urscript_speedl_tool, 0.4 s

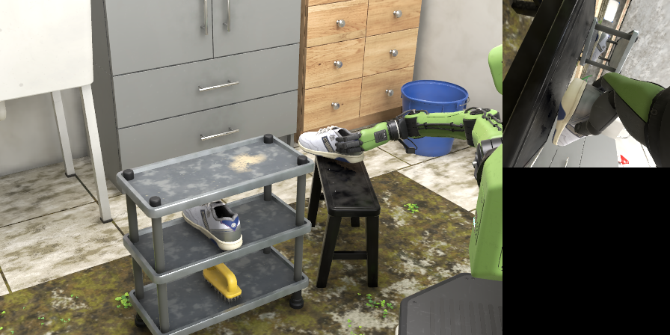R 300 855 1853, -73 34 59, -63 -1 -77, 57, tips 15 12 124, 21 86 126, 4 84 126, -12 81 122. Camera 1217, 0 45 89, 100 0 0

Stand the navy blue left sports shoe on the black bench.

speedl(in_tool([0.052, 0.000, 0.014, 0.11, 0.00, 0.02]), a=5)
rq_move(142)
set_thumb([0.000, 0.000, 0.000])
set_index([0.000, 0.000, 0.000])
set_middle([0.000, 0.000, 0.000])
set_ring([0.000, 0.000, 0.000])
